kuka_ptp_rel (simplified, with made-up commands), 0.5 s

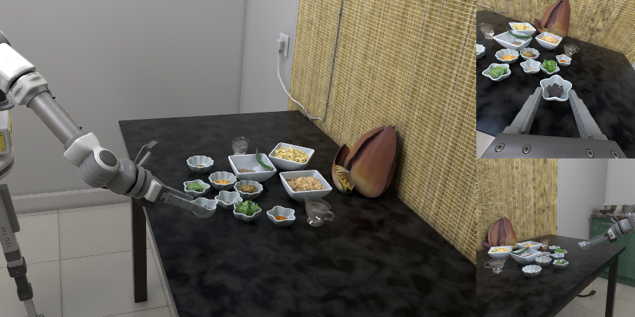R joints -27 65 16 66 66 42 57, 508 561 88, -9 85 -52, 98 17 12, 54. Torso joints 228. Camera 1501 261 713, -83 34 -44, 34 94 6

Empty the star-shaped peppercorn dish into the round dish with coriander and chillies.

PTP_REL {A1 -10.85, A2 -0.21, A3 1.11, A4 -3.20, A5 -1.54, A6 -12.80, A7 -5.17}
GRIP(44.2)
